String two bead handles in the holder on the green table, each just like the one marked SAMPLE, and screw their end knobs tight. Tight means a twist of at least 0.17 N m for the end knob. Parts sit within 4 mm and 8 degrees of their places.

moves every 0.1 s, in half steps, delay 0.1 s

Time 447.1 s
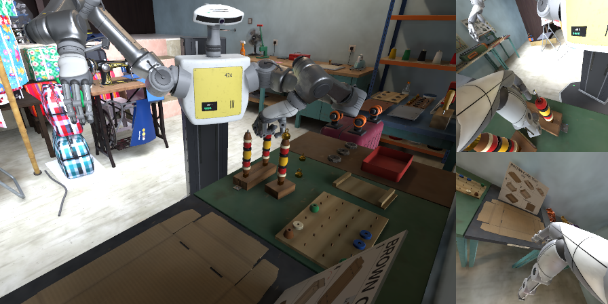C526 R407555424500600500535500406104t509490633i525612635m507613635r489613631e369483526 L537586458499597523600500504020t515475622i517424623m507453580r489456571e618566505

L507430452494496499500
L509412449494494499500
L511406445494494499500
L512404442494494499500
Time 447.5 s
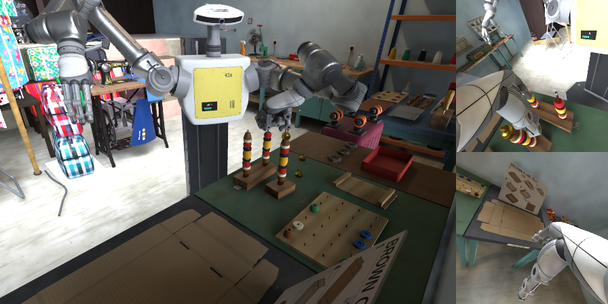C526 R407555424500600500535500406104t509490633i525612635m507613635r489613631e369483526 L538576449499598521600500506020t515475622i517424623m507453580r489456571e614558499

L515410436492494498500
L518420426492492498500
L520440416492492498500
L522468408495494497500
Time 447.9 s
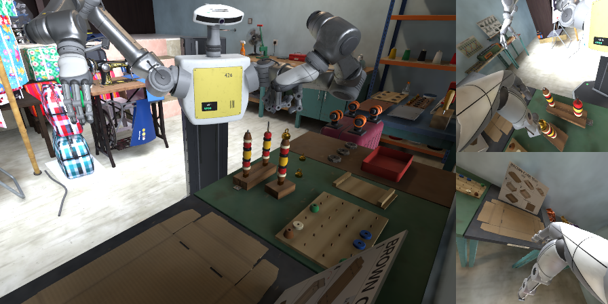C526 R407555424500600500535500406104t509490633i525612635m507613635r489613631e369483526 L541555434498599516599500512020t515475622i517424623m507453580r489456571e606546491

L523504407493494497500e444474460
L522538408492494498500e451494468
L520564416492492498500
L519580427492492498500
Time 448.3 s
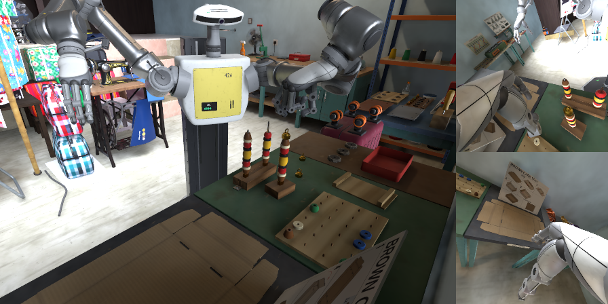C526 R407555424500600500535500406104t509490633i525612635m507613635r489613631e369483526 L545554414498599513599500516020t515475622i517424623m507453580r489456571e595540484

L517592437490492497500
L515598445490494497500
L512602452491494496500
L512604457493494497500
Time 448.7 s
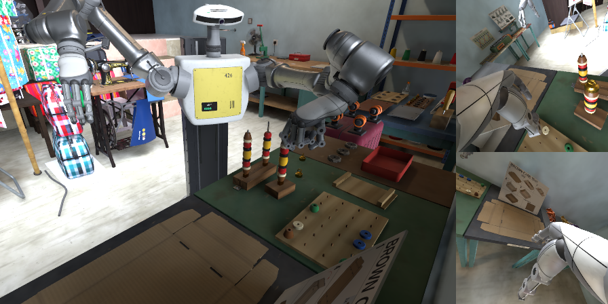C526 R407555424500600500535500406104t509490633i525612635m507613635r489613631e369483526 L548570401498600509598500521020t515475622i517424623m507453580r489456571e589547479

L511606459492492498500
L512608461492492498500e476542491
L509604467492494498500
L509594471492494498500
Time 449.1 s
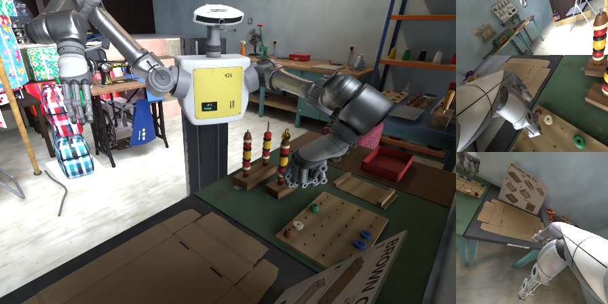C526 R407555424500600500535500406104t509490633i525612635m507613635r489613631e369483526 L550593390499600505597500526020t515475622i517424623m507453580r489456571e584556477

L506576478492496498500
L504552487495496497500
L503530495
hold
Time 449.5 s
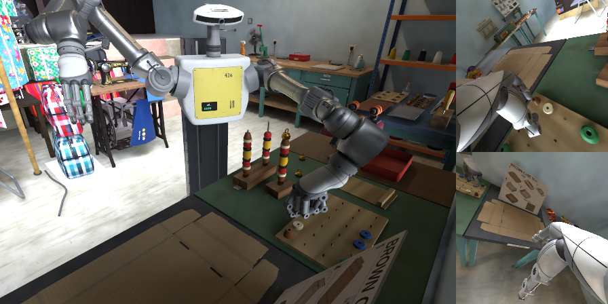C526 R407555424500600500535500406104t509490633i525612635m507613635r489613631e369483526 L552608385500600501596500529020t515475622i517424623m507453580r489456571e579562475

hold
hold
hold
hold
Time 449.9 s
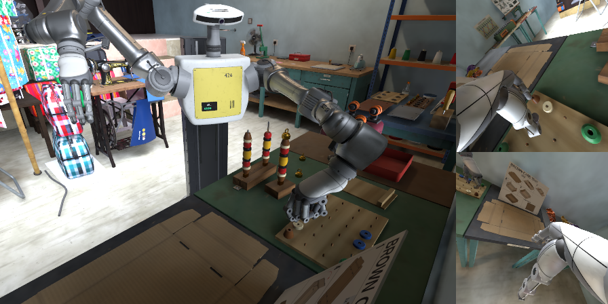C526 R407555424500600500535500406104t509490633i525612635m507613635r489613631e369483526 L552611384500600500596499530020t515475622i517424623m507453580r489456571e578563475

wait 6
L500498504
hold
hold
L498502513499500502500
L495508520
L493522528499500502500
L493532528499500502500
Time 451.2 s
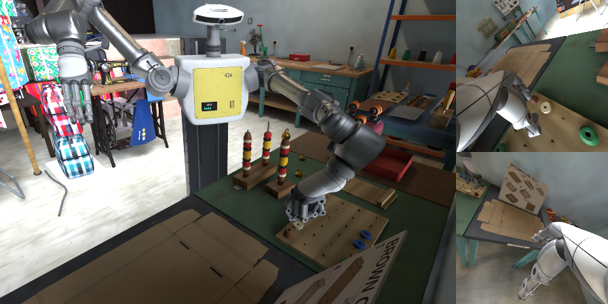C526 R407555424500600500535500406104t509490633i525612635m507613635r489613631e369483526 L551612386500600500596500530020t515475622i517424623m507453580r489456571e582565477

L495540520
L497536510499500502500
L500528504
L501520503
